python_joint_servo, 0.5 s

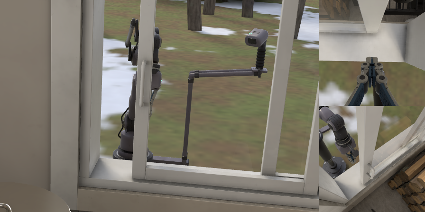R joints -12 18 65 -4 72 12, 523 91 1232, 32 0 -95, 0 -100 0, 0. Camera 2066 234 1738, -96 -6 -29, -8 99 6
arm.servo_j([-0.201, 0.310, 1.142, -0.068, 1.253, 0.212])
arm.gripper.move(0.000)

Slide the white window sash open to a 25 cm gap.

arm.servo_j([-0.136, 0.105, 1.276, -0.122, 0.879, 0.187])
